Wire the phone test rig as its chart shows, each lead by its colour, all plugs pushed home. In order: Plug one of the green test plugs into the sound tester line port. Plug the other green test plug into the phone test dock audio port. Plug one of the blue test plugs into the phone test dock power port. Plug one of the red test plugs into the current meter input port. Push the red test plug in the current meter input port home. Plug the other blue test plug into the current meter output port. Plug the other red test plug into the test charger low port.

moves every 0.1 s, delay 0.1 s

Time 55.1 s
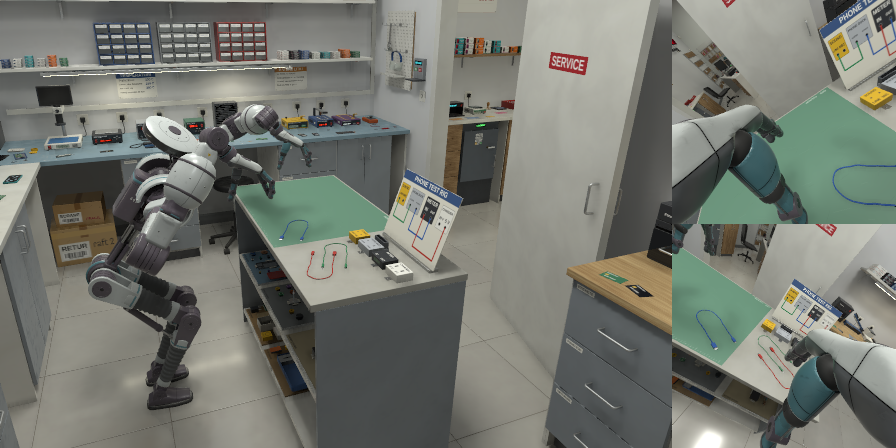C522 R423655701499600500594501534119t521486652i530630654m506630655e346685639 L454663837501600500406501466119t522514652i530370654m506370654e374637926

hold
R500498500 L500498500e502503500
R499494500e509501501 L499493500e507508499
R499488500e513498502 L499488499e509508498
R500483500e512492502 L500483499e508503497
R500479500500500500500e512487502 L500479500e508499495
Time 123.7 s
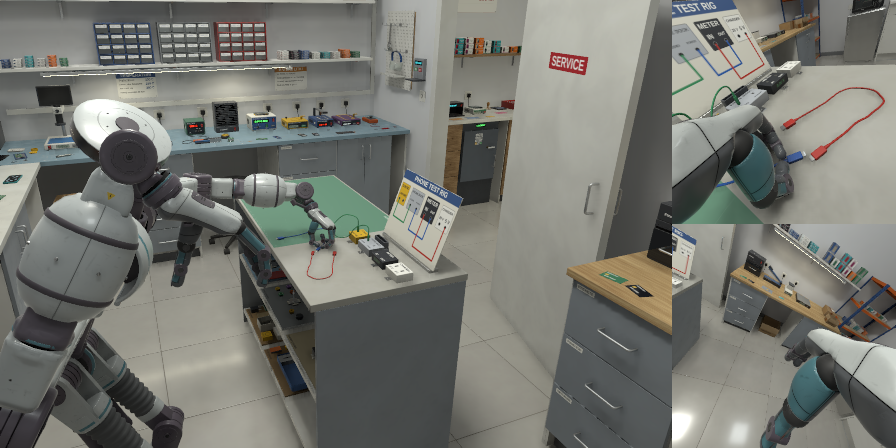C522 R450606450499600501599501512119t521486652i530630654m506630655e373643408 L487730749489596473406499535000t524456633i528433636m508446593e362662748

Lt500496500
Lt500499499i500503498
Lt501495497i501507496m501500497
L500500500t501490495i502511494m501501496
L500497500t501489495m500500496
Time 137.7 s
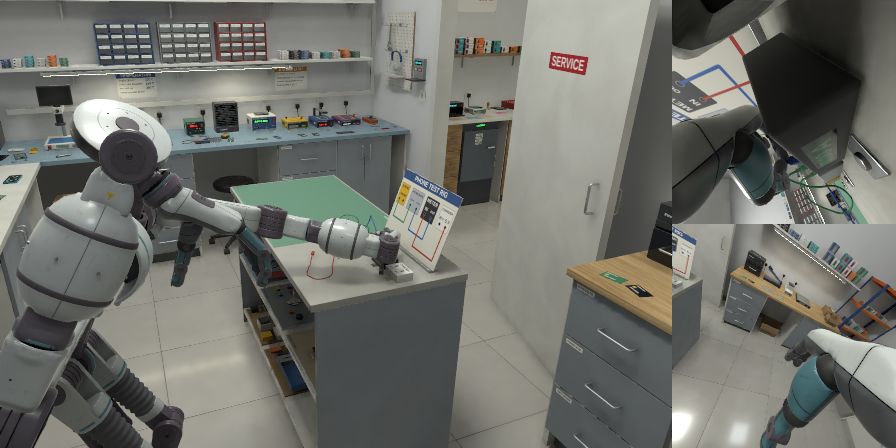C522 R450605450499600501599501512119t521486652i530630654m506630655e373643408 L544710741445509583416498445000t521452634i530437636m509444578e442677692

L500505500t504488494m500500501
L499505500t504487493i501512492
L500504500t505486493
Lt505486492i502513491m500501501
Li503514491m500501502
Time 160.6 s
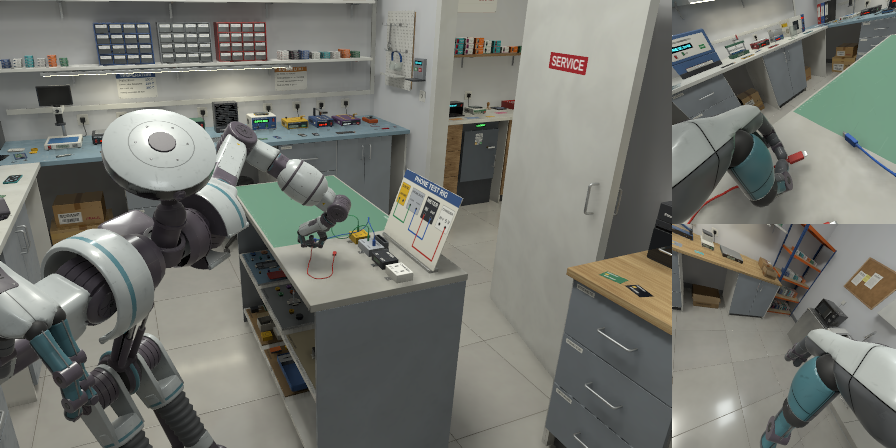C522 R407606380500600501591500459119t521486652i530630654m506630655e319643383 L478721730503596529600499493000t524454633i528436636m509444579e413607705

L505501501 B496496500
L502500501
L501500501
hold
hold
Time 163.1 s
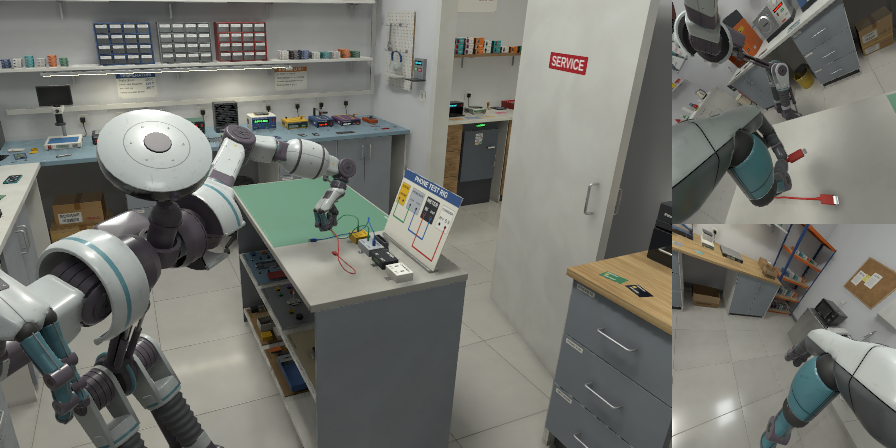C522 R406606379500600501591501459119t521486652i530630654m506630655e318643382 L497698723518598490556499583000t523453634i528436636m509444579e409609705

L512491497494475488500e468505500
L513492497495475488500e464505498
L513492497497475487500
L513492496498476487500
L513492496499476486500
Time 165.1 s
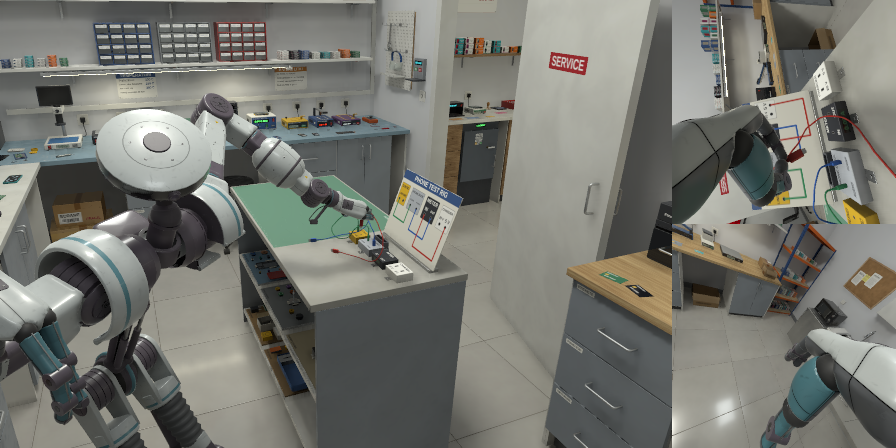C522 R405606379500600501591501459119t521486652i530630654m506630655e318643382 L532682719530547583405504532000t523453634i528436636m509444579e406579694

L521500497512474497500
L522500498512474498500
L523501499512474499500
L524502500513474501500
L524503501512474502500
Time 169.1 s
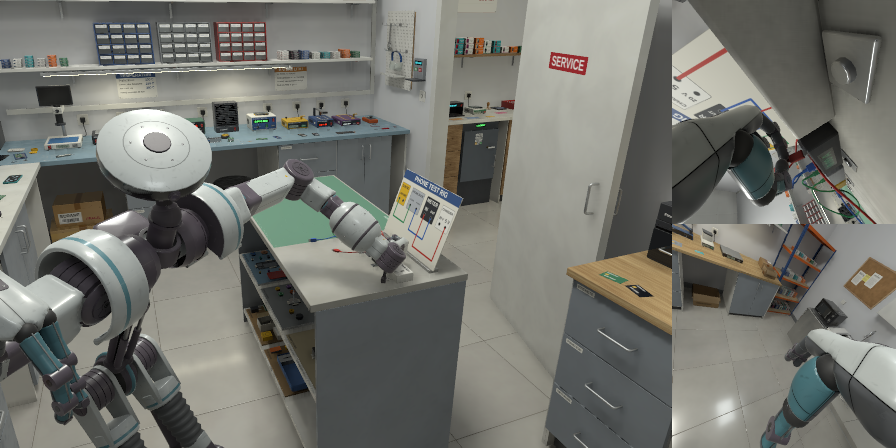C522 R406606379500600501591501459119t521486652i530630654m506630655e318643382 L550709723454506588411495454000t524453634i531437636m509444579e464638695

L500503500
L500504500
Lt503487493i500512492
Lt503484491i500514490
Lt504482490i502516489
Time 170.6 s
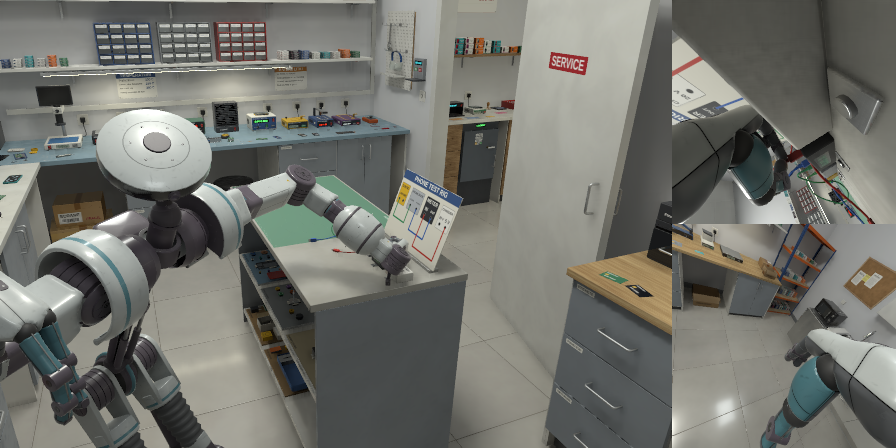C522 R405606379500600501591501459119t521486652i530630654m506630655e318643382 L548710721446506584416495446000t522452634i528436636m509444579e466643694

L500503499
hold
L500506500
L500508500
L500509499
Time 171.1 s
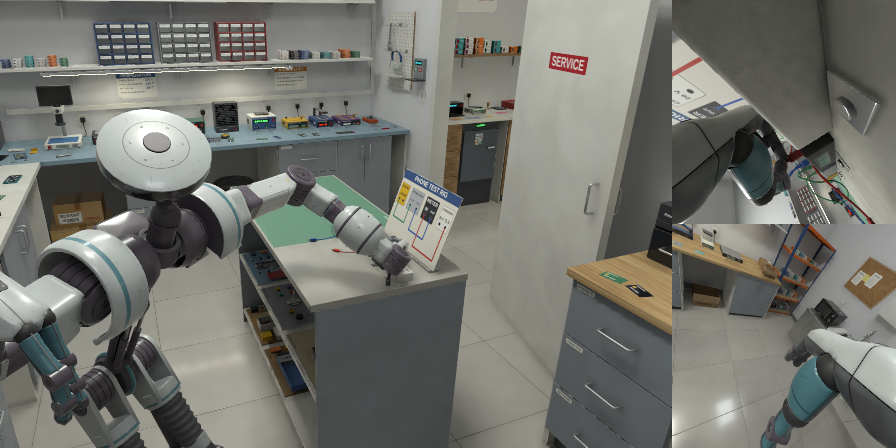C522 R405606379500600501591501459119t521486652i530630654m506630655e318643382 L548710721446506584416496446000t522452634i528436636m509444579e466643694

L500509499499500501500
hold
hold
hold
L501508499
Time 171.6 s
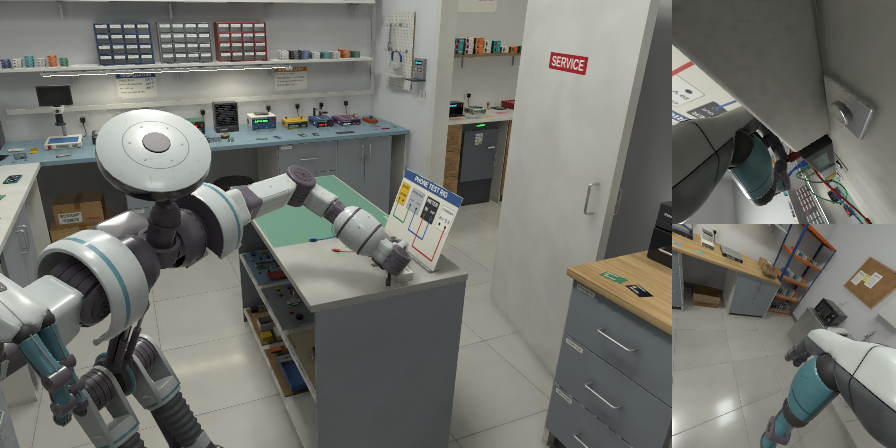C522 R405606379500600501591501459119t521486652i530630654m506630655e318643382 L548711720445507583416495445000t522452634i528436636m509444579e466643694

L501509499499500501500
L501510499
L501511499498501501500
hold
hold
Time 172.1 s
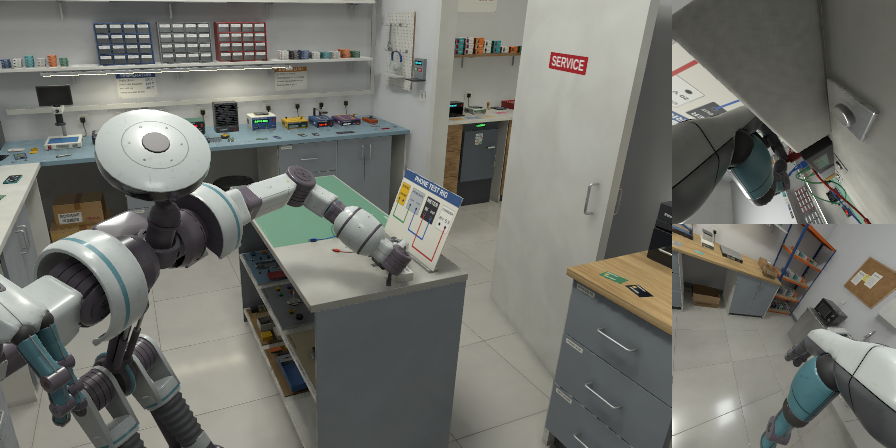C522 R405606379500600501591501459119t521486652i530630654m506630655e318643382 L549711720445508583416495446000t521452634i528436636m509444579e466643694

hold
L500508500
L500506500
L500505500
L500505501
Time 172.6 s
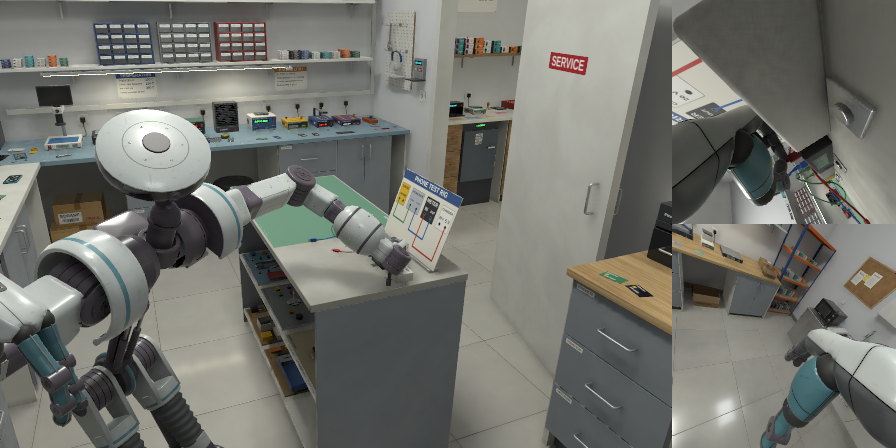C522 R405606379500600501591501459119t521486652i530630654m506630655e318643382 L549711720446508584416494446000t521452634i528436636m509444579e466643694

L500506501
L500508500
L500511500
L500513500499500501500
hold
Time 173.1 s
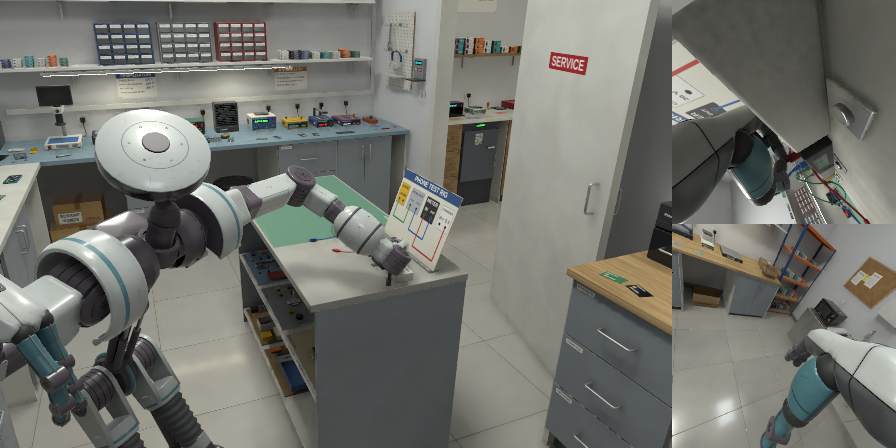C522 R405606379500600501591501459119t521486652i530630654m506630655e318643382 L549711720445508583416494446000t521452634i528436636m509444579e466644694

hold
hold
hold
L500510501
L500507501
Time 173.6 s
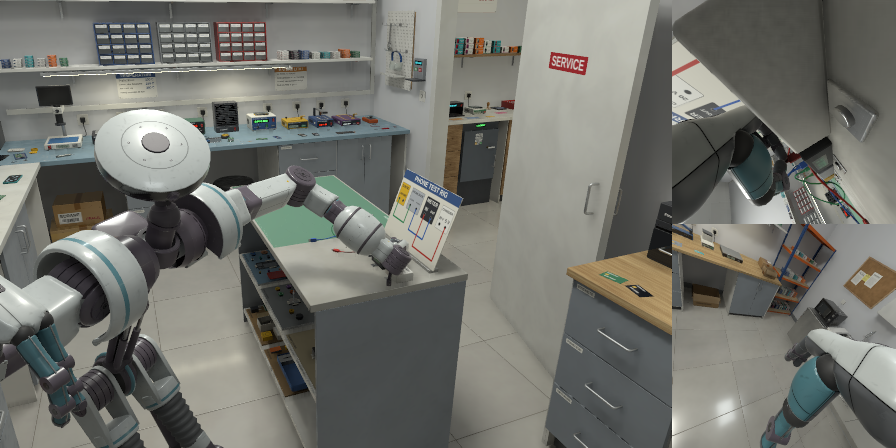C522 R405606379500600501591501459119t521486652i530630654m506630655e318643382 L549711720445509583416494446000t521452634i528436636m509444579e466643694

L500506501
L500505501
L500507501
L500509501
L500511500
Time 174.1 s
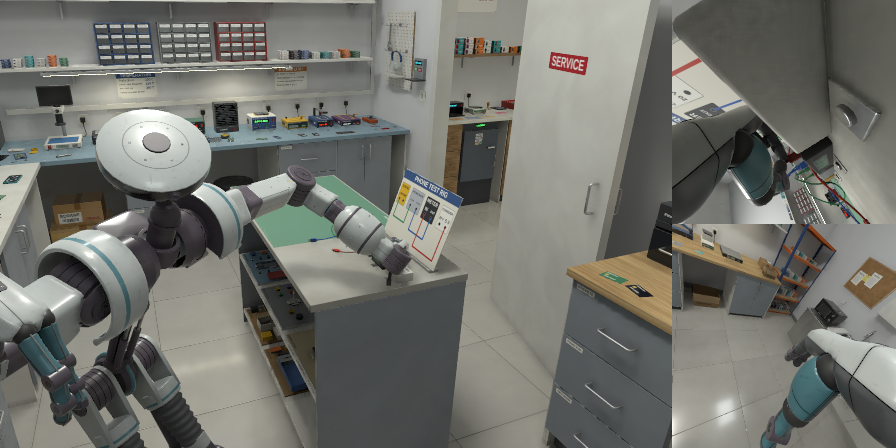C522 R405606379500600501591501459119t521486652i530630654m506630655e318643382 L549711720445509583416494446000t521453634i528436636m509444579e466643694

L500513500
L500514501
hold
hold
hold
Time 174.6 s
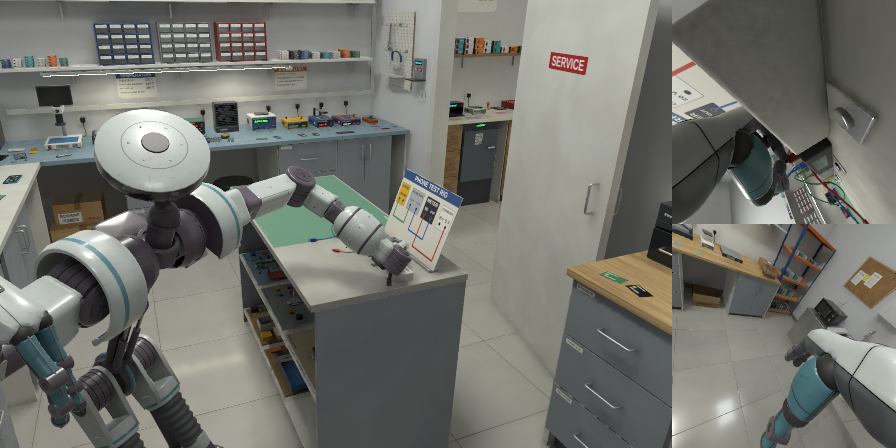C522 R405606378500600501591501459119t521486652i530630654m506630655e318643382 L549712720445509583416494446000t520453634i528436636m509444579e466644694

hold
hold
hold
L500510501
L500507501
L500506500
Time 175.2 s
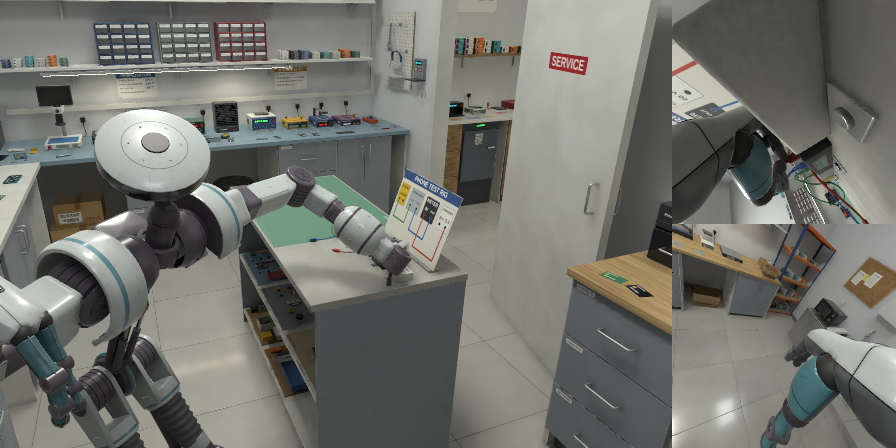C522 R405606379500600501591501459119t521486652i530630654m506630655e318643382 L549712720445509583416494446000t520453634i528436636m509444579e466644694

L499505500
L499507500
L499509500
L500512500
L500514500499500501500
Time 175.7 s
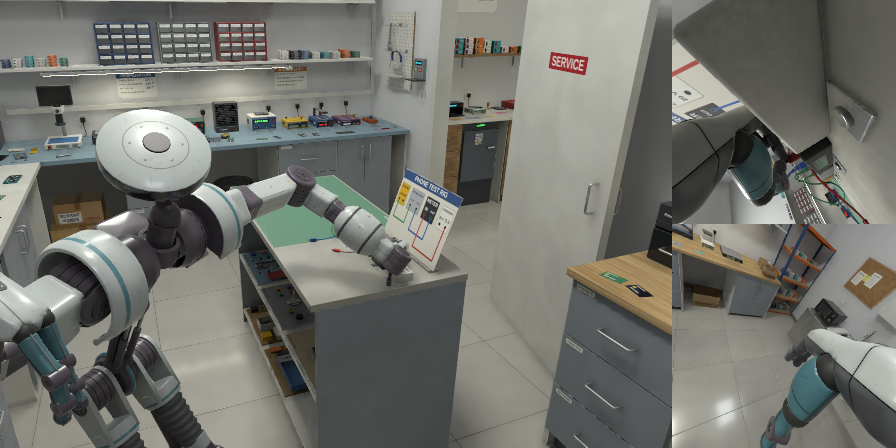C522 R405606379500600501591500459119t521486652i530630654m506630655e318643382 L549712720445508583416494446000t520453634i528436636m509444579e466644694

hold
hold
hold
hold
hold
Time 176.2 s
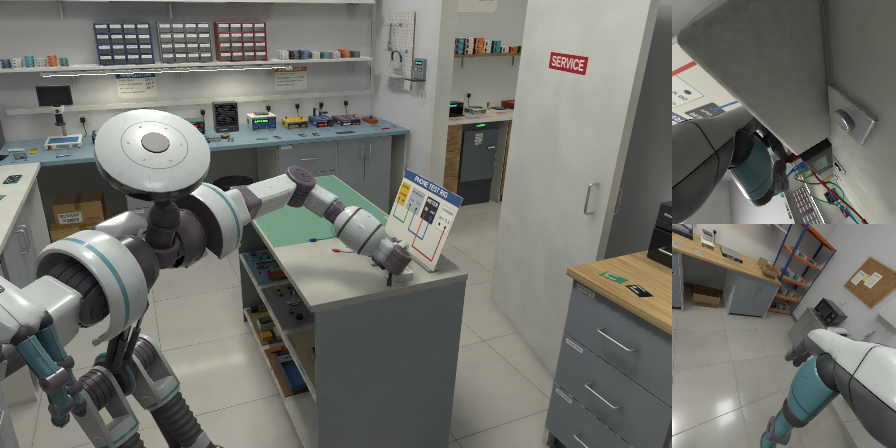C522 R405606379500600501591501459119t521486652i530630654m506630655e318643382 L549712720445509583417494445000t520452634i528436636m509444579e466644694

L500514501
L501514501
hold
hold
L501513501499503501500
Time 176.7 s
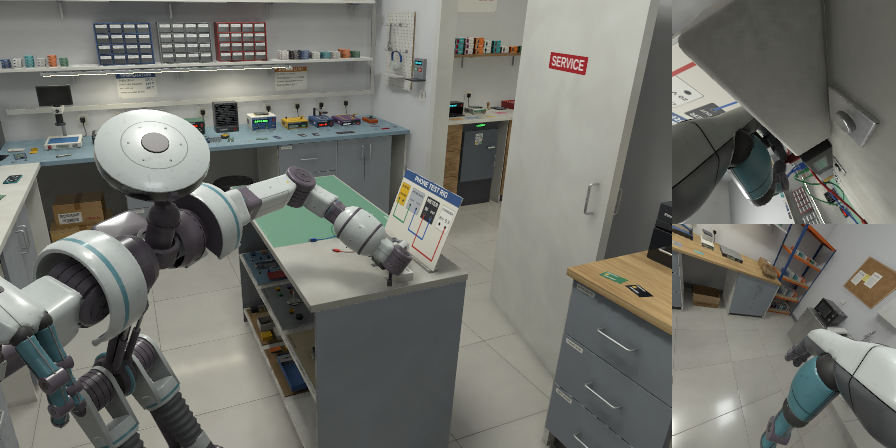C522 R405606378500600501591501459119t521486652i530630654m506630655e318643382 L549712720445509583417494445000t520452634i528436636m509444579e466644693

L501514501499505501500
L500513501500505502500
L500513501500505502500
hold
hold
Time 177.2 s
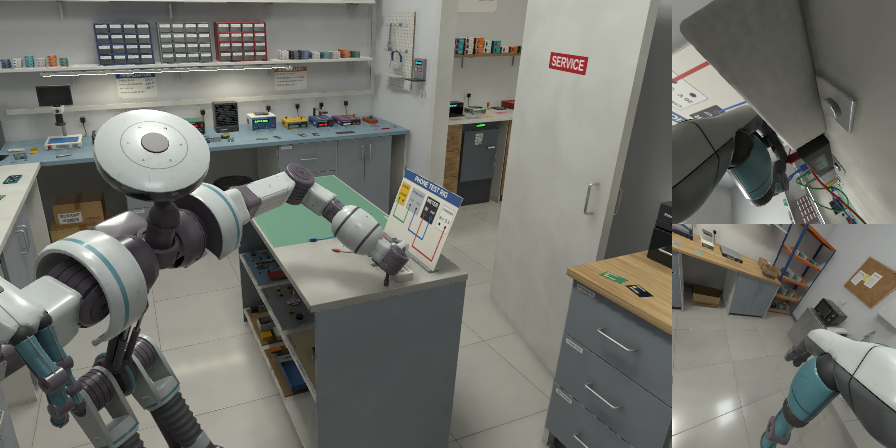C522 R405606378500600501591500459119t521486652i530630654m506630655e318643382 L549712720451509587413494451000t519452634i528436636m509444579e465641694

hold
L500513501
L501514500
hold
L500514500
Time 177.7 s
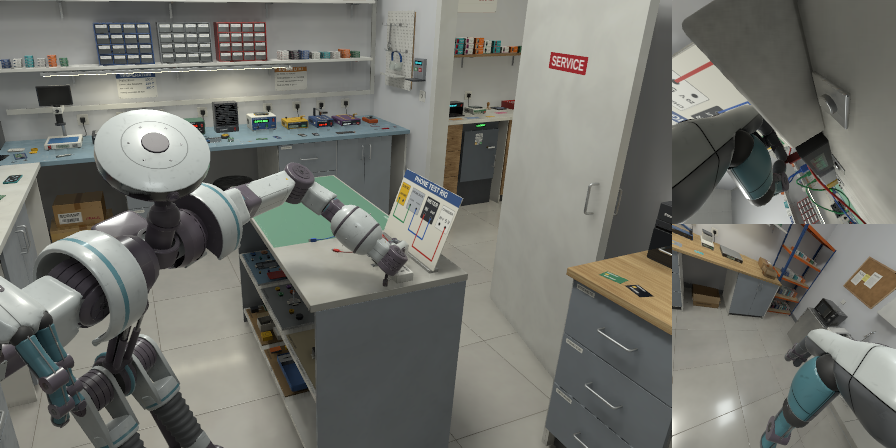C522 R405606379500600501591500459119t521486652i530630654m506630655e318643382 L549712720451509587413494451000t519452634i528436636m509444579e465641694

hold
hold
hold
hold
L500512500
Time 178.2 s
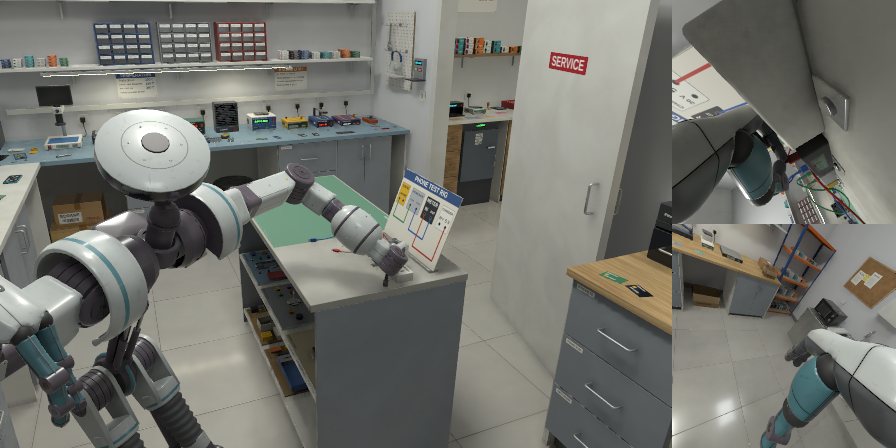C522 R405606379500600501591501459119t521486652i530630654m506630655e318643382 L549712719451509587413494451000t519452634i528436636m509444579e465641694

L500510500499500501500
L499509501499498501500
L498508502499496501500
L498510502
L499512501
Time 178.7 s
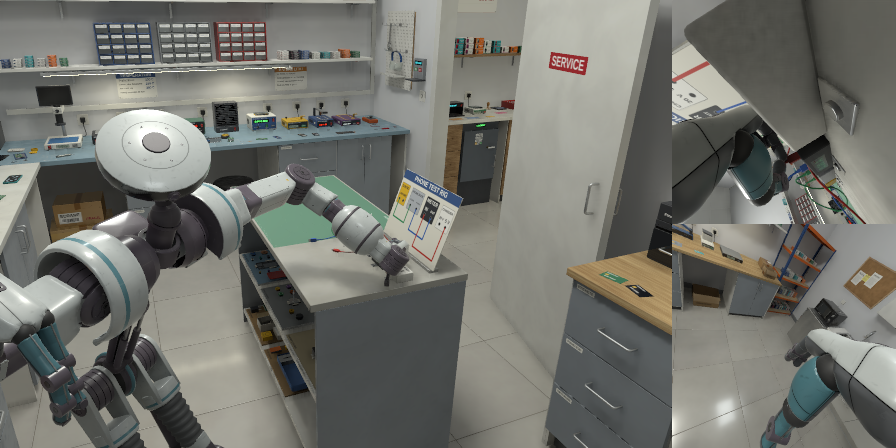C522 R405606379500600501591501459119t521486652i530630654m506630655e318643382 L549712720448509585415494448000t519452634i528436636m509444579e466642694

L499514501
L499516501
L499517501
hold
hold
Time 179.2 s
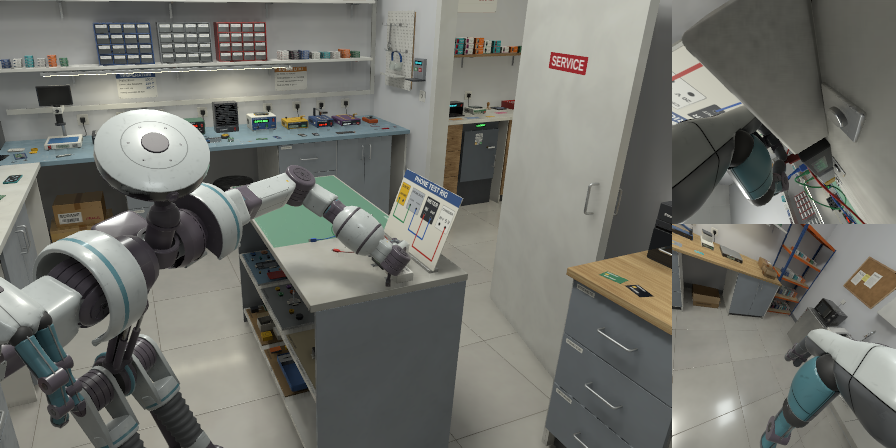C522 R405606378500600501591501459119t521486652i530630654m506630655e318643382 L549712720448509585415494448000t519452634i528436636m509444579e466643694

hold
L498511501
L498507501t507485491i503514489m500501503
L498505502t505500497i500497496m500500507
L499503500500500501500t503511501i498485499m500503510
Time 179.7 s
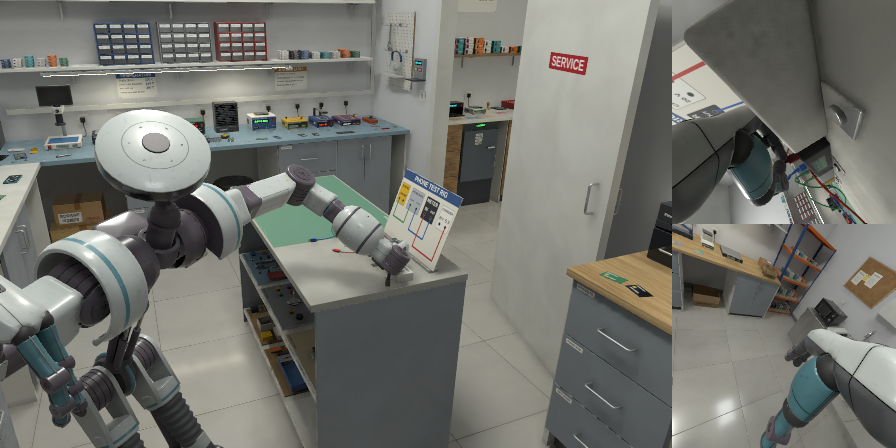C522 R405606379500600501591501460119t521486652i530630654m506630655e318643382 L549712720448509585415494448000t520452634i528435636m509445580e465642694

L503498492t503514502i498484500m499501510
L506490484t502511501i498486501m499500507
L505477479500502499500i499495500
L500467477499505498500t501500499i500500501
L494461481497509496500i500502500
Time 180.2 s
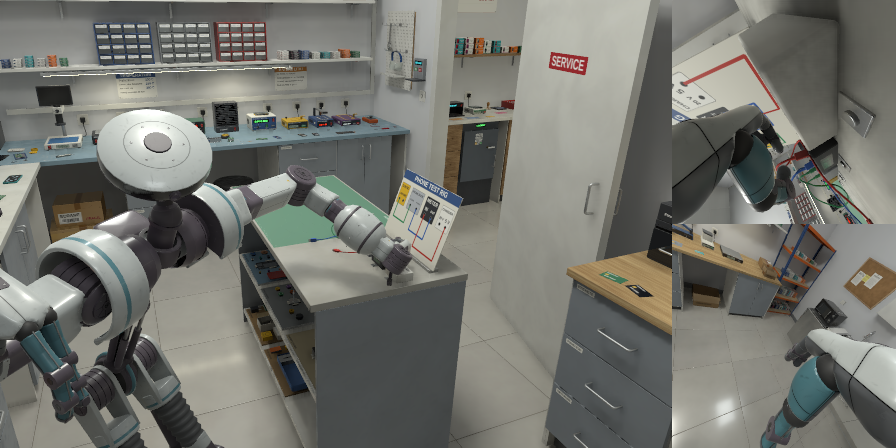C522 R406605379500600501591501459119t521486652i530630654m506630655e318643382 L551706713450510586413494450012t524465633i526417635m508446592e465639695

L490463486496511494500e479454509
L490472492496511495500e477458508
L492484496497508496500e482468505
L496494499498504498500e491484502
L500499500e498495500
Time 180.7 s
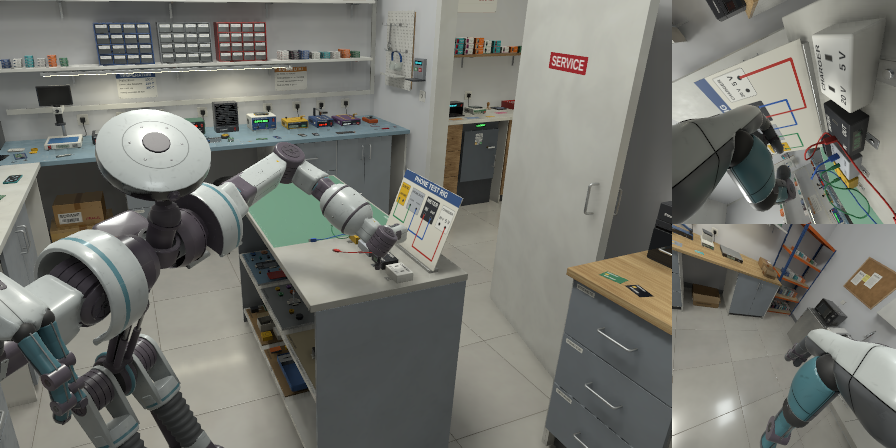C522 R405605379500600501591500459119t521486652i530630654m506630655e318643382 L547691708467519593406499467011t524464633i526419635m508446592e456620698

hold
hold
L497494498497505499500
L492488497493511498500
L486483495488517497500
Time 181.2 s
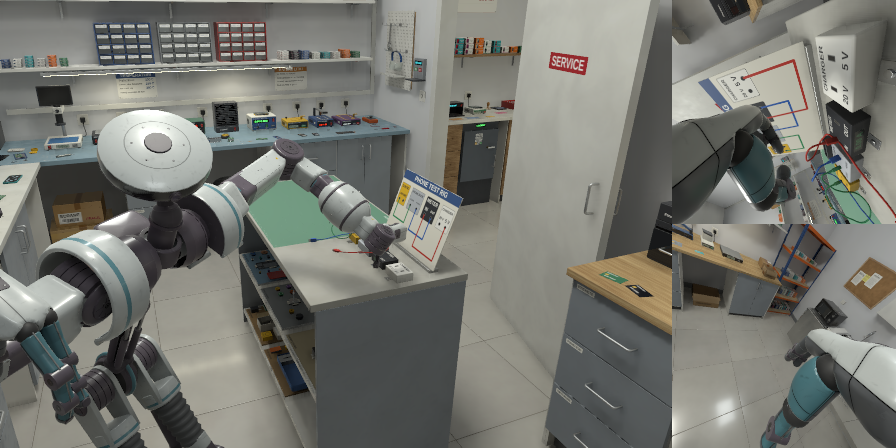C522 R406605380500600501591501459119t521486652i530630654m506630655e318643382 L548690707472522593404499472011t524464633i526419635m508446592e452613698

L481482493484521497500
L477482491482523498500
L476484491481524500500e430442492
L476486491481525502500
L476487492481525503500
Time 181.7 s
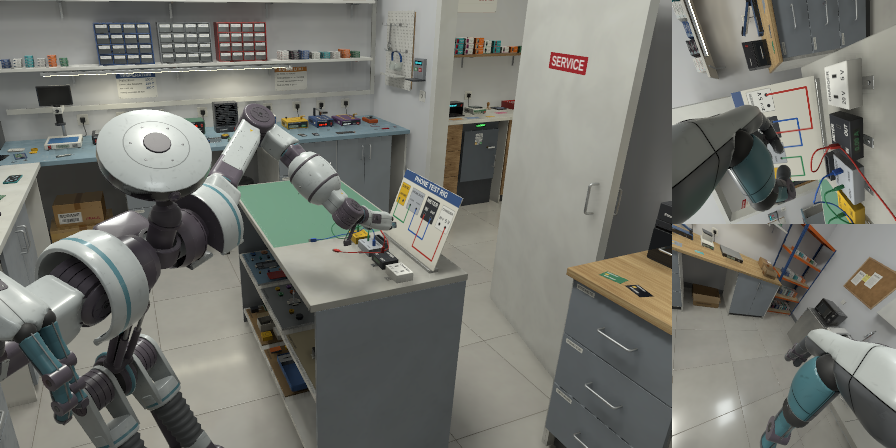C522 R405606379500600501591501459119t521486652i530630654m506630655e318643382 L538682702513550585401498516011t524464633i526419635m508446592e421582695

L475488492481524504500
L475487492482524506500
L476487492483525508500
L478487492483525509500
L479487491484525510500
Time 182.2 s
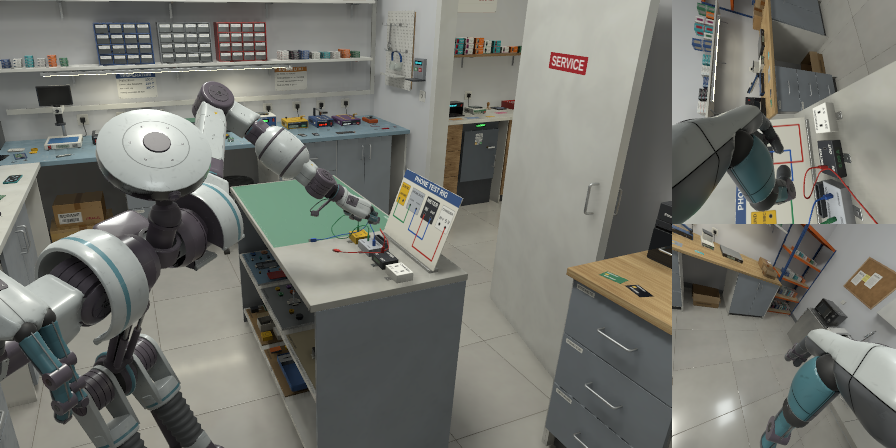C522 R405606379500600501591501459119t521486652i530630654m506630655e318643382 L527677697536572559416498554011t524464633i526419635m508446592e396564684

L479487492485524511500
L479488492486524513500
L479489491488524514500e525478482
L480490491489525515500e528485488
L480490491491525516500e532490491
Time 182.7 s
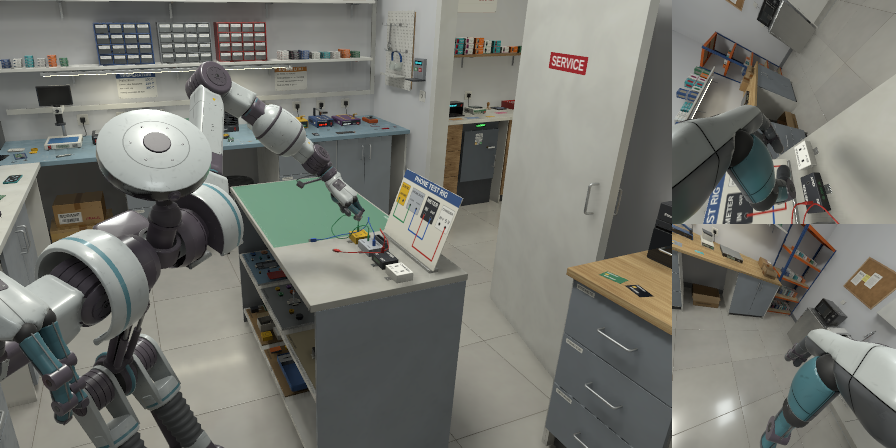C522 R405606379500600501591501459119t521486652i530630654m506630655e318643382 L515671689535591520452500588011t524464633i526419635m508446592e403551673

L481491491493524517500
L481491490494524518500
L482491488495525518500
L482492488497525519500
L482492487499524519500e524505503
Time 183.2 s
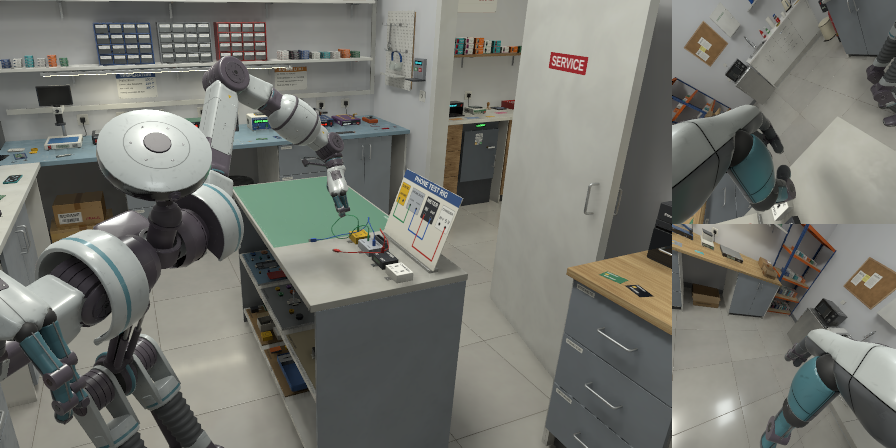C522 R406606379500600501591501459119t521486652i530630654m506630655e318643382 L505666683514599502491500600011t524464633i526419635m508446592e420547669

L482492487500524519500e509515515
L481493487502525518500e503520520
L481494487504525518500e506520518
L482493486506524518500e513511509
L484494486507523517500e514509506
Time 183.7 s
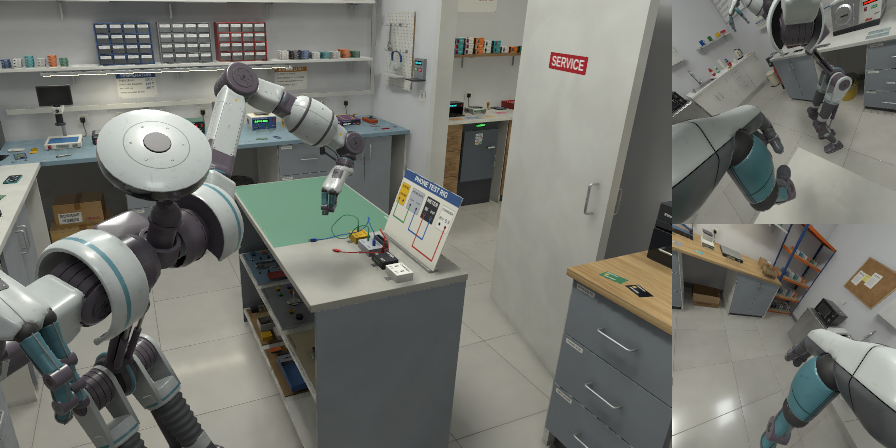C522 R405605380500600501591500459119t521486652i530630654m506630655e318643382 L492662676481598509539499592011t524464633i526419635m508446592e424555676

L487495487506518513500e510506503
L489496491504512508500e507500499
L493497496502506504500
hold
hold
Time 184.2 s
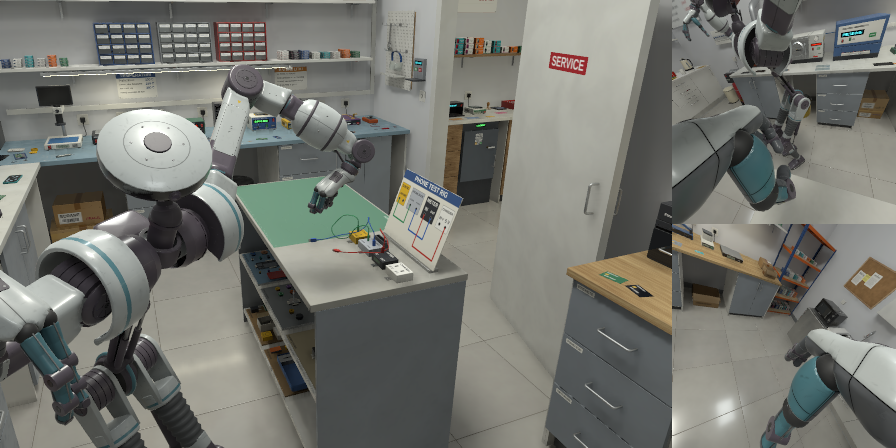C522 R405606379500600501591501459119t521486652i530630654m506630655e318643382 L487660673472594520556499583011t524464633i526419635m508446592e426555676

hold
hold
hold
L499500499
L499500499
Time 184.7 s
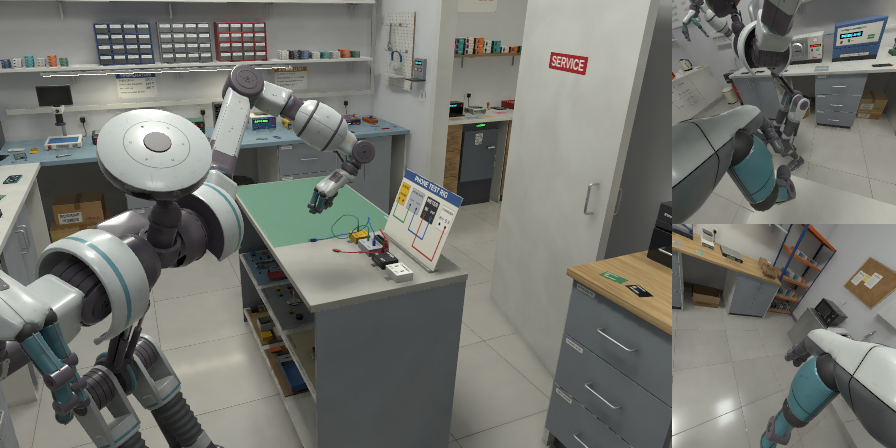C522 R406606379500600501591501459119t521486652i530630654m506630655e318643382 L487660673472594520556500583011t524464633i526419635m508446592e427555676

L500500499
hold
hold
L500500500
B498502500
B492509500
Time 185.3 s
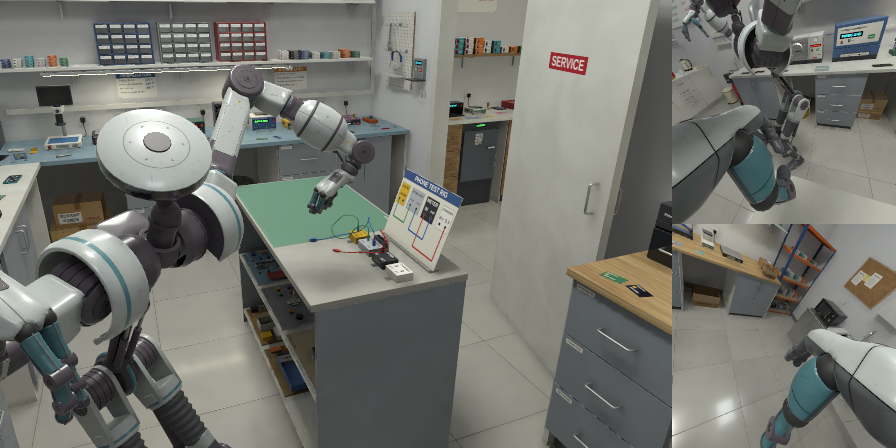C522 R406606379500600501591501459119t521486652i530630654m506630655e318643383 L487660672472594520556500583011t524464633i526419635m508446592e426555676

B483517500
B476524499
B473527499
B475526499
B481521500
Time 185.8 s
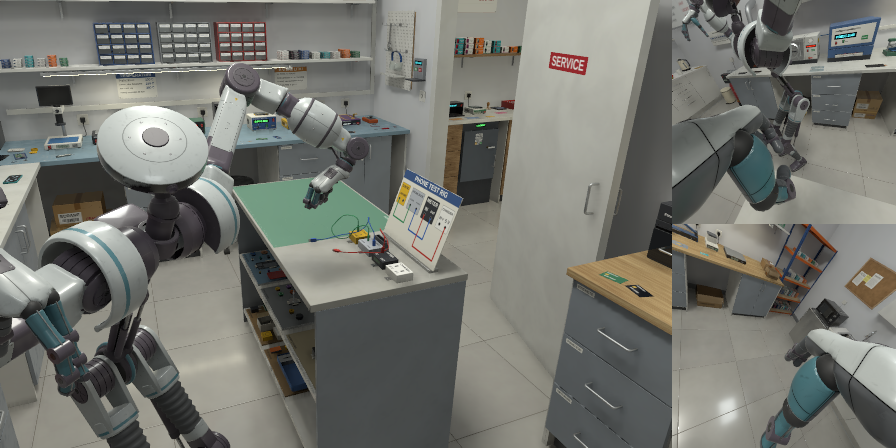C522 R398605398500600500591500459119t521486652i530630654m506630655e312643398 L480660691472594519556500583011t524464633i526419635m508446592e421555691

B489512500
hold
hold
hold
hold
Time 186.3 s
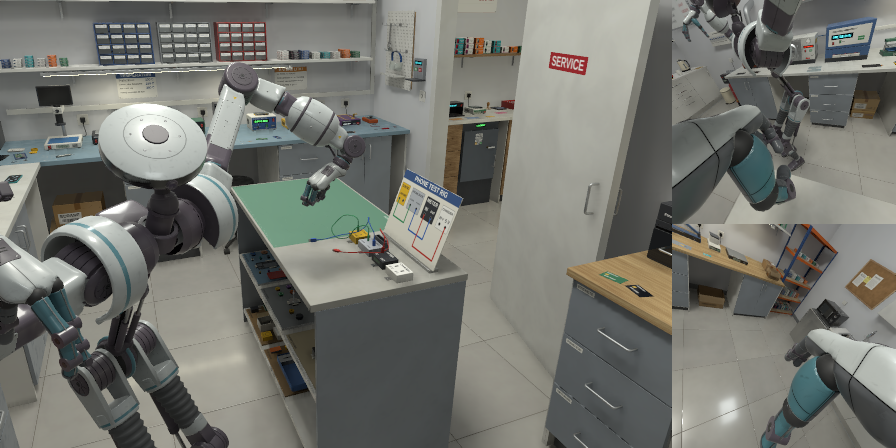C522 R398606398500600501591501459119t521486652i530630654m506630655e310643402 L480659691472594520556500583011t524464633i526419635m508446592e420555695

hold
hold
hold
hold
hold
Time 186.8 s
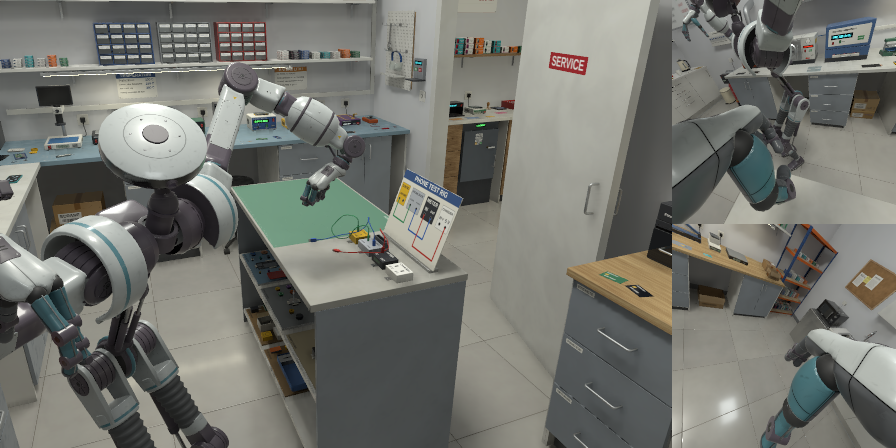C522 R398606399500600501591501459119t521486652i530630654m506630655e310643402 L480660692472594520556500583011t524464633i526419635m508446592e420555695

hold
L506509508
L514519517499500499500
L522530526
L527537531
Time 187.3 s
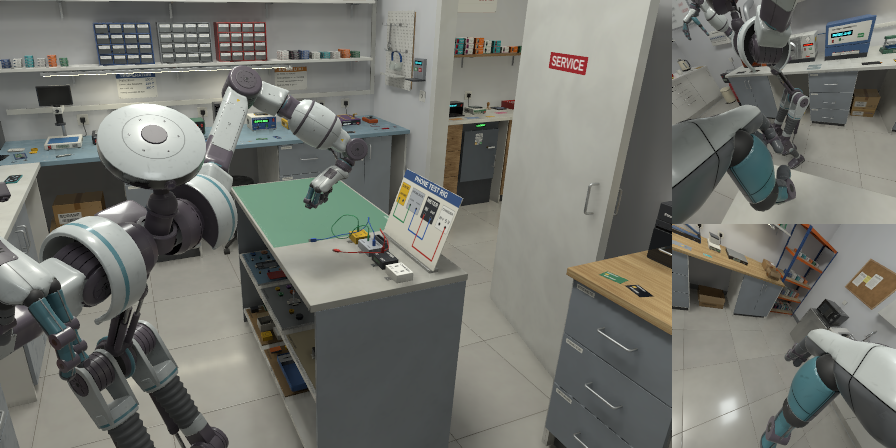C522 R398606399500600501591500459119t521486652i530630654m506630655e310643402 L487669699472594518556500583011t524464633i526419635m508446592e425561699

L529541532500500499500
L528541532
L527540532500501498500
L526541531500501498500
L527542530
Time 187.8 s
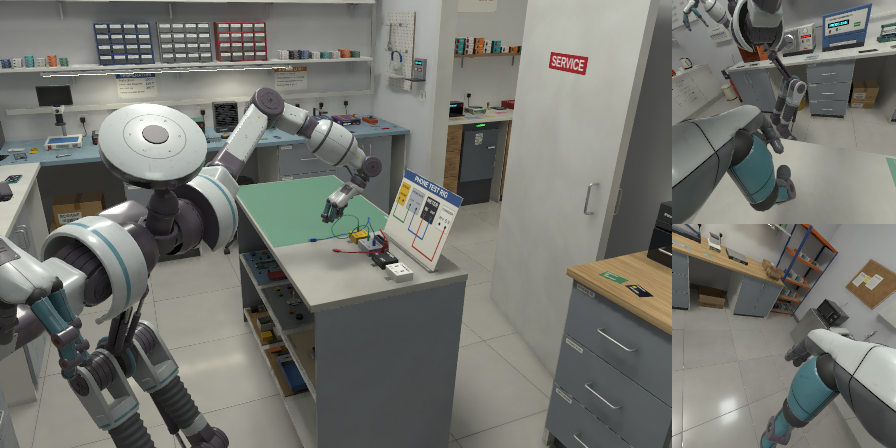C522 R398606399500600501591500459119t521486652i530630654m506630655e310643402 L502691716474595516556501583011t524464633i526419635m508446592e442581707

L526544530500500498500
L525546528
L522546525e518551510
L515538518e512543508
L508528510501501499500
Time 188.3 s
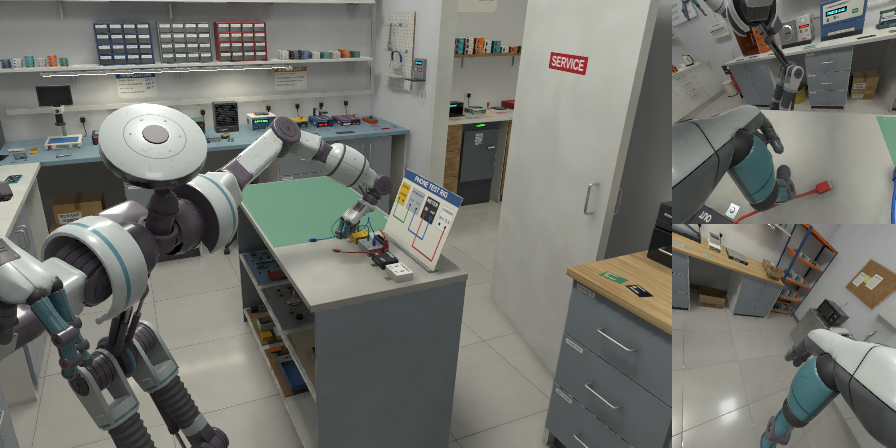C522 R398605399500600501591501459119t521486652i530630654m506630655e310643402 L513713728474595515556502583011t524464633i526419635m508446592e453608713

L504514503
L501504500
hold
hold
L496506506
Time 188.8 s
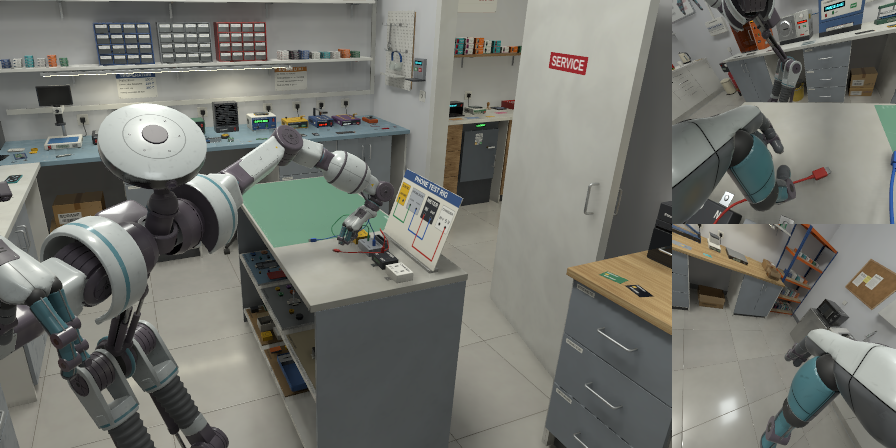C522 R398606399500600501591501459119t521486652i530630654m506630655e310643402 L513715728475596516556500583011t524464633i526419635m508446592e454611713

L492512513500500499500
L489521518500501499500
L489526518
L492525512
L497518506
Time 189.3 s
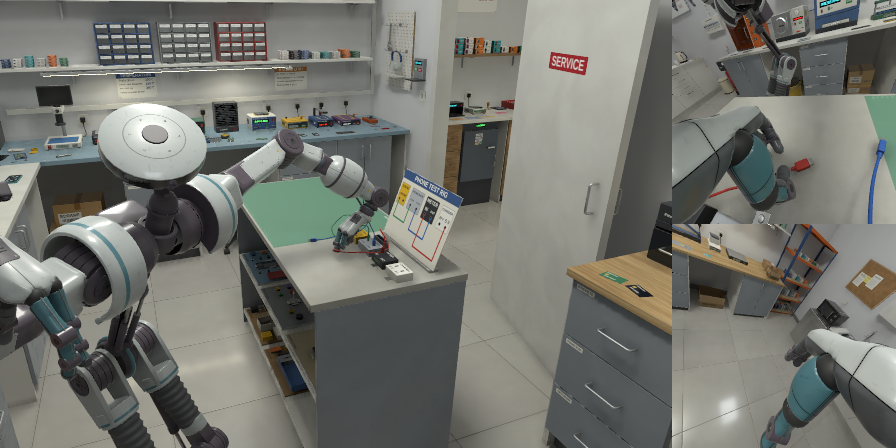C522 R398606399500600501591501459119t521486652i530630654m506630655e310643402 L509725736476596516557500582011t524464633i526419635m508446592e454616714

L499510501501500500500
hold
hold
hold
L500500501
